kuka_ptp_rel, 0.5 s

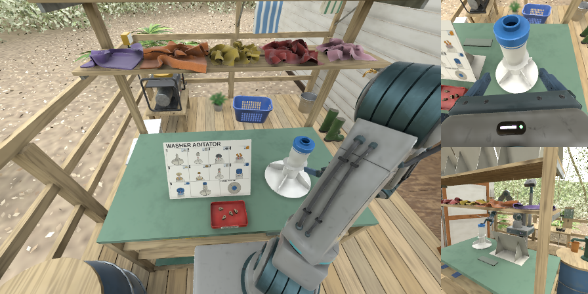R joints 38 23 -26 132 88 56 36, 409 -286 269, 75 14 -64, 18 -98 0, 108. Torso joints 613. Base. Camera 4 145 826, 70 -4 -71, -6 -100 0

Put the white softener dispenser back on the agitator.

END
